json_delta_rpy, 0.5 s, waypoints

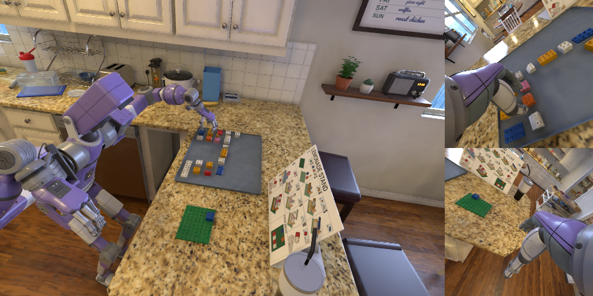R 382 -335 245, 0 0 -100, 100 0 0, 96, tips 15 -12 123, 21 106 124, 4 106 125, -13 107 122. L 458 494 80, -1 0 -100, -99 -16 1, 41, tips 15 -19 124, 23 -74 125, 6 -74 125, -10 -40 66. Base. Camera 811 -610 782, -18 79 -58, 96 27 8

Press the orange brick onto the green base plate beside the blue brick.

{"right": {"position": {"x": 0.3, "y": -0.1, "z": -0.1}, "rotation": {"roll": -0.1, "pitch": 0.0, "yaw": 0.0}}, "left": {"position": {"x": -5.9, "y": 14.8, "z": 0.1}, "rotation": {"roll": 0.2, "pitch": 0.4, "yaw": 0.5}, "thumb": {"thumb_x": 0.1, "thumb_y": 0.1, "thumb_z": 0.0}, "index": {"index_x": 0.0, "index_y": 0.1, "index_z": 0.0}, "middle": {"middle_x": -0.2, "middle_y": 0.0, "middle_z": 0.0}, "ring": {"ring_x": 0.0, "ring_y": 0.0, "ring_z": -0.1}}, "base": {"forward": 0.2, "left": -0.1, "turn_left": 0.0}}
